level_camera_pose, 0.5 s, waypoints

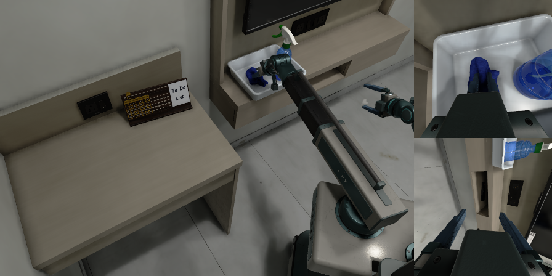R 644 992 941, -25 51 82, -12 -86 50, 79. L 226 1061 1140, -23 80 56, 93 0 38, 17. Camera 1068, 0 80 60, 100 0 0
R661748485475551582488414550079 L557765535477580556593500538017

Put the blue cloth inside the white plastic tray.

L557765535476580556592500538074
